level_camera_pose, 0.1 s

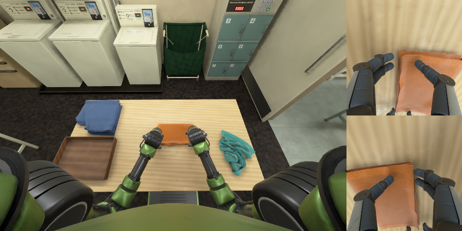R 123 816 313, 0 100 0, -6 0 -100, 44, tips 0 -31 146, 12 30 147, -12 30 147. L -100 816 298, 0 100 0, -3 0 100, 45, tips 0 32 145, 12 -30 147, -12 -30 147. Base. Head 0 57. Camera 1656, 0 85 53, 100 0 0
R531704328500600500494500400044t500500500i500500500m500500500 L475704324500600500497500600045t500500500i500500500m500500500 B500500500 E500500

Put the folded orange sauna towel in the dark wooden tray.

R531704326500600500494500400045m500501500 L475704323500600500497500600045
